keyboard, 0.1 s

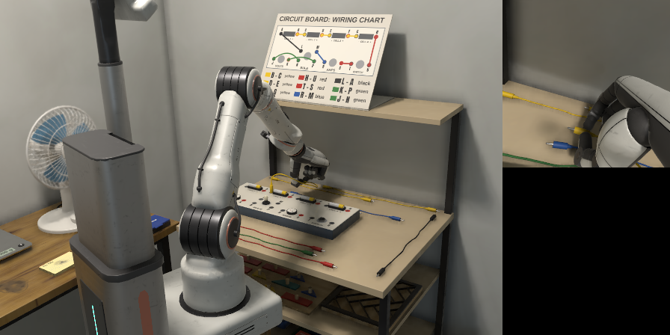R 153 723 1812, -8 97 25, 77 -10 63, 0, tips 24 53 155, 26 79 157, 9 63 92, -14 60 82, -30 58 74. Camera 1519, -2 34 94, 100 5 0

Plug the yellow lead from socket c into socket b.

> a10 r7 w2 k2 q3 l3 index 1 -1 0
